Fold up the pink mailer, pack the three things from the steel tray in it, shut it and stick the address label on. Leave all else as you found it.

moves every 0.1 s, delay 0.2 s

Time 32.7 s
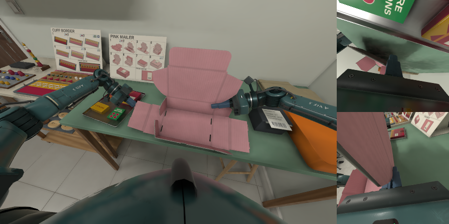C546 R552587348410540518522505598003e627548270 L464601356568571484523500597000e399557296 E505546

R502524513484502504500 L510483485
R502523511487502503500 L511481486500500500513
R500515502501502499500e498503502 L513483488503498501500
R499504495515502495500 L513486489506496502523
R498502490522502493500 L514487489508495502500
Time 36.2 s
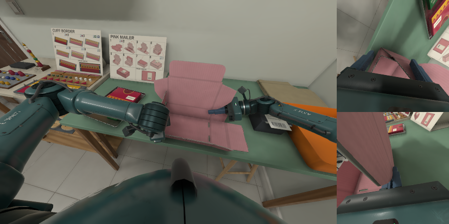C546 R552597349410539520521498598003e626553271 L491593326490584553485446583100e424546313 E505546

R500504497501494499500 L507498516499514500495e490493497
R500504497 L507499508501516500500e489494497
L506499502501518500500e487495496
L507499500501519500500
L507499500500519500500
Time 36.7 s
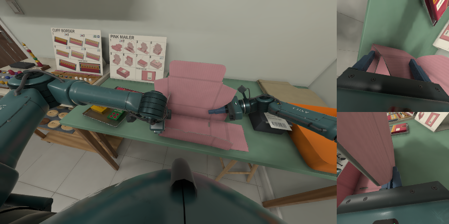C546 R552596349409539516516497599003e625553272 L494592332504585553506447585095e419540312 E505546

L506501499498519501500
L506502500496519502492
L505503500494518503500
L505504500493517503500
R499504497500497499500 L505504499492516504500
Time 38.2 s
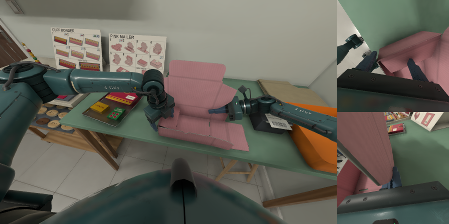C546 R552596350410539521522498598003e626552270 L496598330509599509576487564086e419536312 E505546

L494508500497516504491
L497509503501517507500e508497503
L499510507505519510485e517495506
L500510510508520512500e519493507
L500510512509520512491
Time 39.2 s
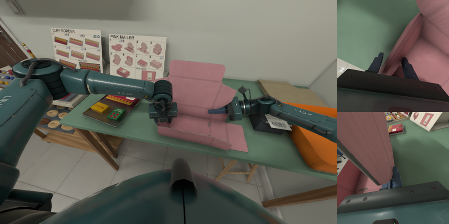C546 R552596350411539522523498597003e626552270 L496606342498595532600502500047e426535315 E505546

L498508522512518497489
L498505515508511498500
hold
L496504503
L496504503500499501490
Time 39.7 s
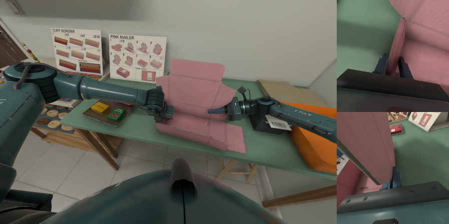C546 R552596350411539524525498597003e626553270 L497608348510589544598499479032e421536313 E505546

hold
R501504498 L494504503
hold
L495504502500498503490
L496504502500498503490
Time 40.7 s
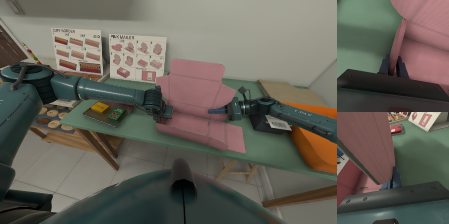C546 R552596350411539524525498597003e626553270 L496608349513588545597497478017e419536312 E505546

L500505501499498504492
L500505501499498503493
L500505501499498502494
L501505501499498502494
L501505501499497502495
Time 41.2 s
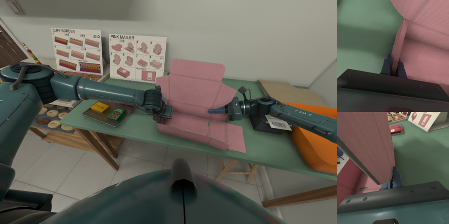C546 R553596350411539524525497597003e626553270 L496608349512589545597499477010e419536312 E505546

L501505501499497502495
L501505501499497501495
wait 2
L502514501
L502522501
L502524501
hold
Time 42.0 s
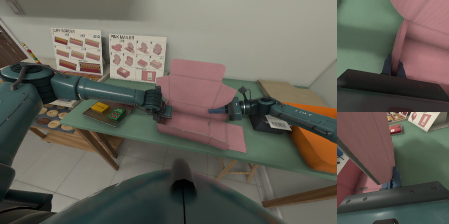C546 R553597351411539524525497597003e626553270 L496608349512589545597499477009e420537313 E505546

L501521500
L501520500498497502510
hold
hold
hold
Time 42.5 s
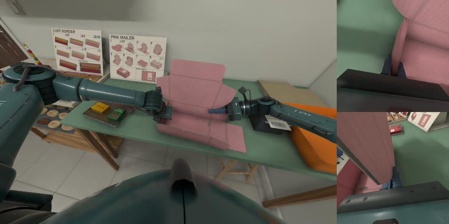C546 R553596351411539524525497597003e626553270 L496610349511589544597500477020e420538313 E505546

hold
L502514502
hold
L502514502502497500493
hold
hold
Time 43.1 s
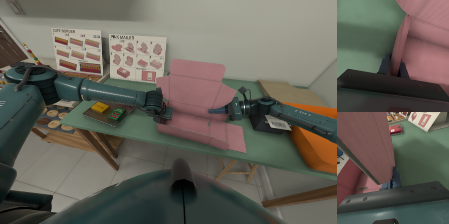C546 R553596351411539524525497597003e626553270 L496610349511590543597499477019e420538313 E505546

hold
hold
R501502502500500500500
hold
hold
R500502501
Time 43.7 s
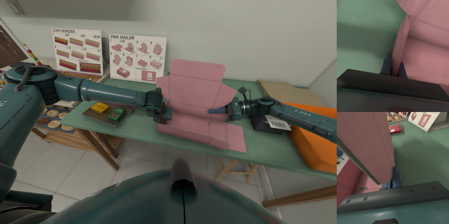C546 R553596351411539525526498597003e626553270 L496610349511590543598499478013e421538313 E505546

R501502502500500500500
hold
hold
hold
hold
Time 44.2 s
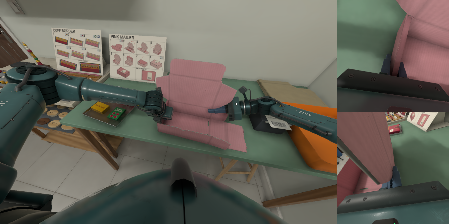C546 R553596351411539525526498596003e627553270 L496610349510590543598499478013e421538313 E505546

R500502501500499500510 L501511501501499501487
R500502501500499500513 L501507500501500500500
L500504500501500500500
R503500499500499499513 L500501500
R517504492498498493500 L500500500
R532508485496500488516
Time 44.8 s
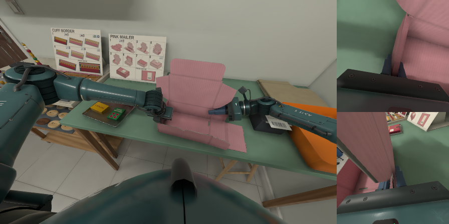C546 R553597351411539524526498597020e626553269 L496610348511590542597499477009e420537312 E505546

R541509484495503486500
R541508487494504487500
R526505492496502492500
R509502497
hold
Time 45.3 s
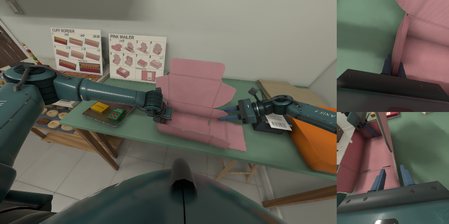C546 R570600344422558523528500596040e632546262 L496610348510590543597499477009e420537312 E505546

hold
hold
R493503492500501499500
R487505483500503498500
R483505480499507498500
R481503482498511498500
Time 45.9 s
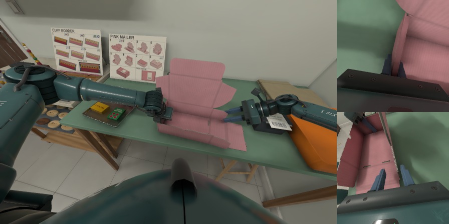C546 R568601341424560524530499595040e633545259 L496610348510590543597499478009e420537312 E505546

R478501485498513497500
R476500489498513497500
R475500493498513498500e500485505
R476500496498513498500e498483511
R478499500498512498500
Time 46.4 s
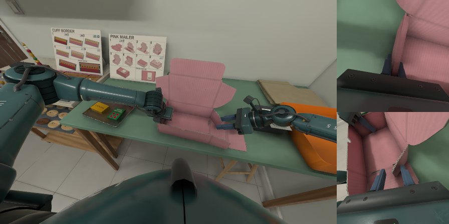C546 R559602334433564538549500587041e635540256 L496610348511590543597499477009e420537312 E505546

R479500504498511498500
R481501510498511498500
R483501516498513498500
R486500522497514498500
R490499527498514498500
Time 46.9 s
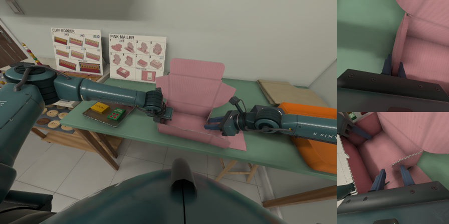C546 R547602337447568550568500573040e631537266 L496610348510590543598499478009e420537312 E505546

R494499522498512498496
R498497494499505500500
R500492467500497500488
R506484459500489500500
R510478467500483499488
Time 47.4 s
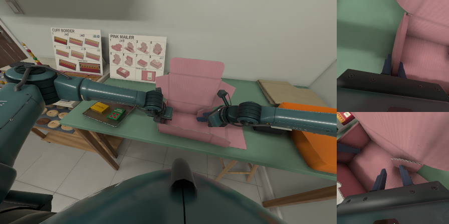C546 R544601341456571555578500562032e629541268 L496610348510590543598499478009e420537312 E505546

R513476479499481498500
R515476487498481497482
R516478483498480499500
R516484472498479501500
R517490462499479503507
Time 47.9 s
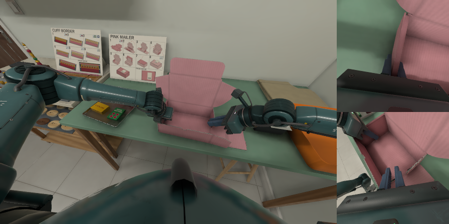C546 R551589326443573536553500585000e635533255 L496610348510590543598499478009e420537312 E505546

R515497456499481504500
R514508458499484505495
R512519465499488504500
R510532478499492502500
R506542492
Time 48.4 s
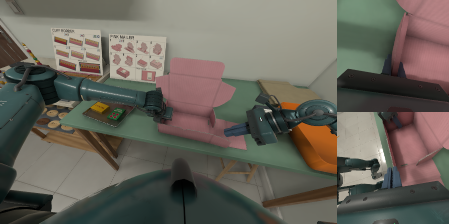C546 R558588307430570516526504596000e639536237 L496610348510590543598499478009e420537312 E505546

R504536507
R504518519499499499500
R504505525498499497500
R503502526498499496500
R500502526497499496500
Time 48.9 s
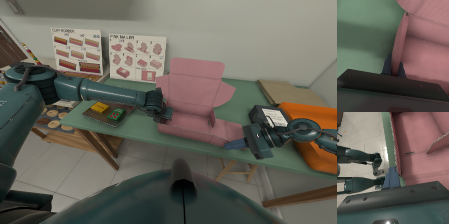C546 R561603308429570511520505598000e638538244 L496610348510590543598499478009e420537312 E505546

R496502526497499495500
R491500524497499495500
R487500522498499495500e489493532
R483500519497499495500e487492532
R481500515497499495500
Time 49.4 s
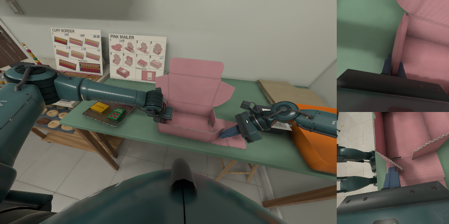C546 R558603322436576505518509598000e633537260 L495610348510590543598500479009e420537313 E505546

R478500509497499496500
R476500505498499496500
R475500500497499496500
R475500494497499496500
R476500489498499497500
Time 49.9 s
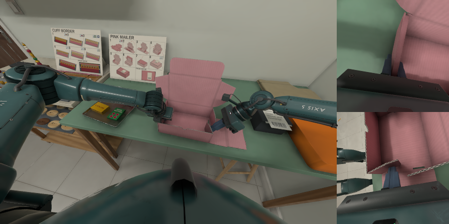C546 R548603327442581500517512598000e626535274 L496610348510590543598499478009e420537312 E505546

R479499486499499498500
R494491495
R513479512
R526468519
R528463515501501500500
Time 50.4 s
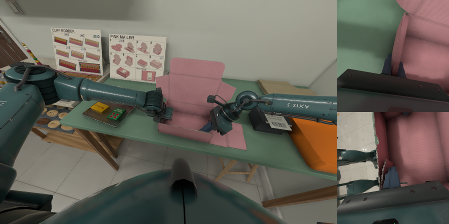C546 R541599325445584497516514598000e624532277 L496610348510590543597499478009e420537312 E505546

R533469506503503500500
R540480499507505500500e520495464
R544491494510506500500e523501454
R546497491512507500500e522507447
R546502489512508501500e518511445
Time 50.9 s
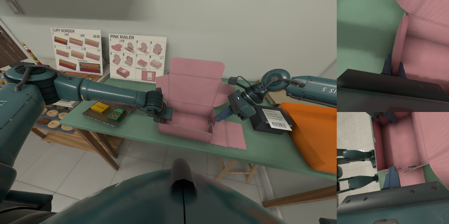C546 R560586327445583508523505597000e633529261 L496610348510590543597500478009e420537312 E505546

R546506488512508501500e513511445
R543512488510507501500
R540518487508505502500
R541523486507505502500
R539522486507505502500
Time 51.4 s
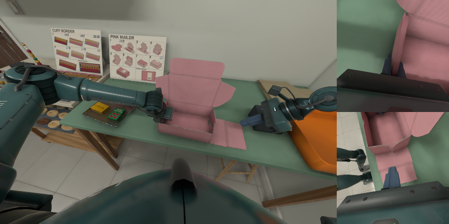C546 R584591321446578531535487593000e639535234 L496610348510590543597499478009e420537312 E505546

R528516490505504501500
hold
hold
R500500501
hold
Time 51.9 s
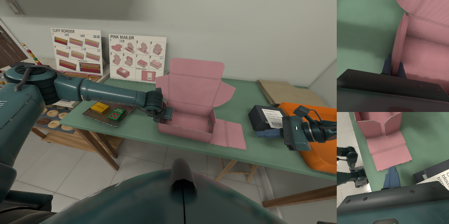C546 R596597317446574540540481590000e639537224 L496610348510590543597499478009e420537312 E505546

hold
R500502501 L500496501500500497500
R500506503500499498500 L500490501499500495500
R499508504 L499484501499500493500
R499509504499498498500 L499482500498500493500
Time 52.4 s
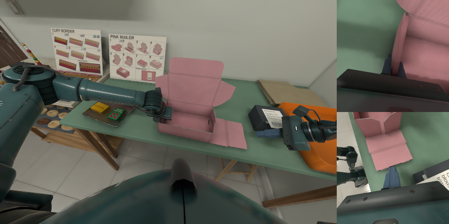C546 R596598317447575539539481590000e639537225 L496609348513590542597496478009e418537312 E505546

R489506505 L500487500499500494500
R474502507
R469492509503492497500 L500503500500500501500
R474479509506482493500 L500509499501500504500
R477475510509474491500 L502514499501501505500
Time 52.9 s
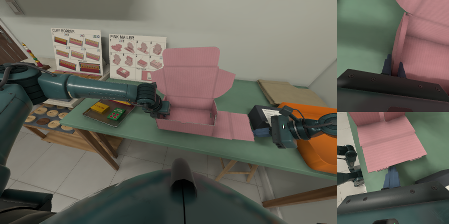C546 R588600321447577537534479592000e639536232 L495604348518589541597490478009e415536310 E505546

R476480510509472490500 L504516499501501505500
R476484510509472489500e495491531 L503513499501501504500
R478486509509472487500e495490530 L502506499
R479488508510472487500e493490531
R480489507510472487500e492490529
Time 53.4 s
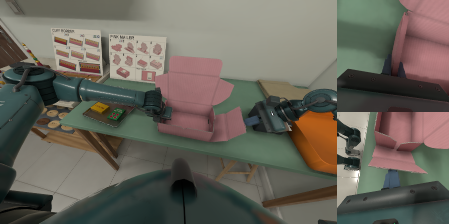C546 R576590326448582523482463591000e638533246 L495610348510590543598499479009e420538312 E505546

R480490507509472486500
R480493507507472486500
R481496507505472485500
R483498506504473484500
R483499506504473484500
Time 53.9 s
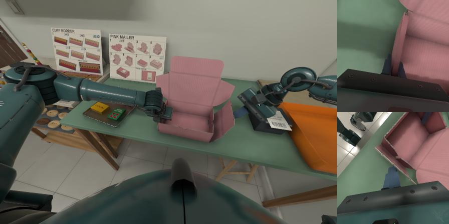C546 R565585329461591511432463563000e632527263 L496610348510590542598499478009e420537312 E505546

R483499506503474484513e477484533
R484500505504479484500
R487502505505486485526
R491504504505493487500
R494504504506497488521
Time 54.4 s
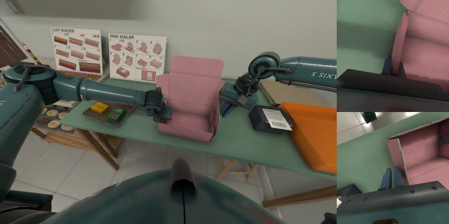C546 R557584332486599507405484527017e621520278 L496610348510590542597499478009e420537312 E505546

R494505504506499489500
R494507505507500491517
R494510505508500493500
R493513506509500496512
R494518507510501498500
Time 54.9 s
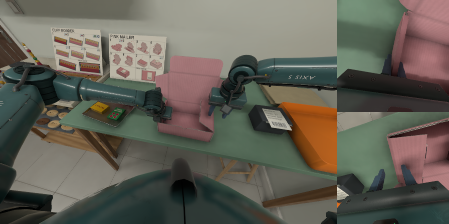C546 R554587334505598519403500523050e614517285 L495610348510590542598499479009e420537312 E505546

R495523508512501498500 L502500500501501499500
R498526507513501497500
R501527507512500497491 L501500500
R504528505509500498500
R507528503506501499483e500513503
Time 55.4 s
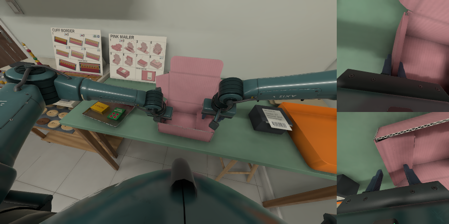C546 R552599339510591541403500523049e611521288 L496610348510590542598499478009e420537313 E505546

R509521501
R510512499501500500482
R511508498
R512508498499502498482
R511508499
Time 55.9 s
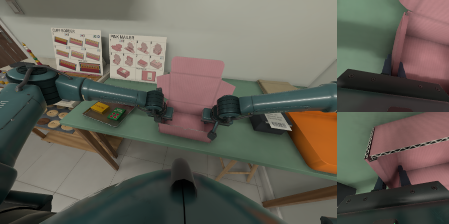C546 R553605339507589546402497522026e613525288 L497610348510590542598499478009e421538313 E505546

R509508500498502497490
R508508500498501496490
R508508500498501496490
R508508500498501496490
hold
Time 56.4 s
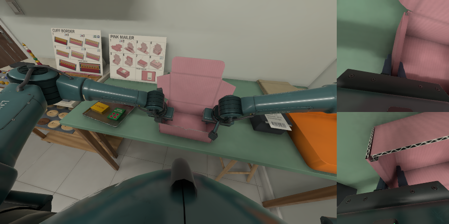C546 R554605339508589545403497523020e613525288 L497610348510590542598499478009e421538313 E505546

hold
hold
hold
R503505501499501497510 L498500501501500499500
R500503502499500497526 L500500500500500500500
R498506504
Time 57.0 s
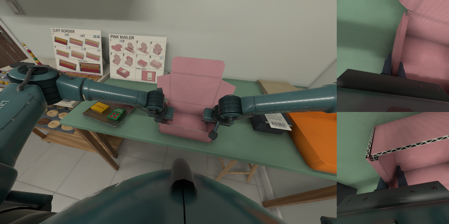C546 R554605339508589545403497523020e613525288 L497610348510590542598499478009e421538313 E505546

R497506504
R499507503
R501505502
hold
R502501500500500499490
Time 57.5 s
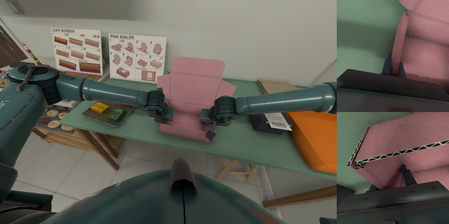C546 R553608340510589544403499523046e611527290 L497610347510590542598500478009e421537313 E505546

R505500499
R508499498500500500479
R507499498
R505499499500500500484
R504500500
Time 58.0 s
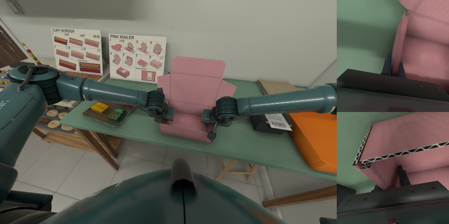C546 R555608340509589544403499522024e612526289 L497610347510590542597499478009e422538313 E505546

R501500501
hold
hold
R501500500501500499492
R501500500501500499492
